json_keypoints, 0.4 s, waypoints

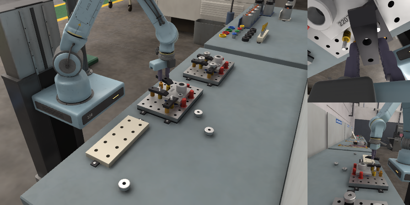R 403 230 128, 1 1 -100, -40 -92 -1, 27. Base. Camera 871 -672 667, -42 72 -56, 86 51 0
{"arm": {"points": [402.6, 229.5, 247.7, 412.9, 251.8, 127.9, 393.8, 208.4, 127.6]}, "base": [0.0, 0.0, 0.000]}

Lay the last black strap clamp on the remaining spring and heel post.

{"arm": {"points": [379.4, 289.4, 237.0, 380.0, 300.1, 117.0, 379.6, 280.1, 116.9]}}
